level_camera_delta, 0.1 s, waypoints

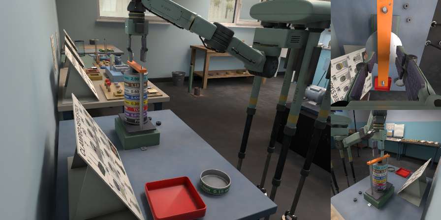R -113 151 977, 0 100 0, 91 0 41, 42. Base. Camera 525, 2 37 93, 100 -5 0

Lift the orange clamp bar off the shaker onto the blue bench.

R497520494499503500481 B500500500
